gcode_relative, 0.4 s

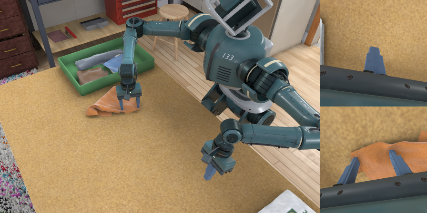R 460 -176 16, 0 -1 -100, 96 -28 0, 66. L 428 372 119, 27 -1 -96, 0 -100 1, 0. Base. Camera 871 787 999, -37 -62 -69, -86 51 1

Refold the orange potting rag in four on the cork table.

T1 G91 G1 X1.4 Y27.4 Z-0.2 A0.0 B0.0 C0.0 S66.1
T2 G91 G1 X0.0 Y0.0 Z0.0 A0.0 B0.0 C0.0 S3.9
